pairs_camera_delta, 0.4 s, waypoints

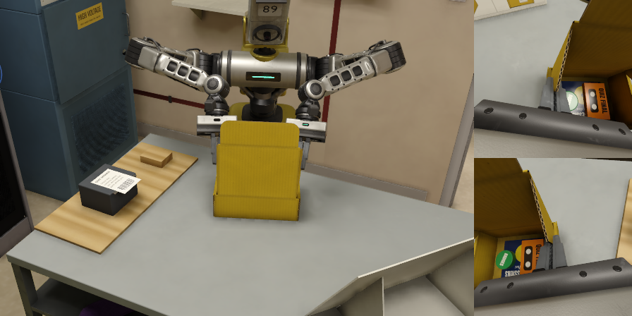R -55 5 1467, 1 98 -20, -100 0 -6, 2. L 172 18 1449, -16 97 -18, -97 -12 21, 2. Camera 933, 1 -84 -54

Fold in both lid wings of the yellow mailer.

R: position x=+11 y=+6 z=+17 rotation rx=-11.7 ry=+10.6 rz=+5.0 grip=-2 | L: position x=-11 y=+4 z=+19 rotation rx=-10.9 ry=-12.2 rz=-3.1 grip=-1
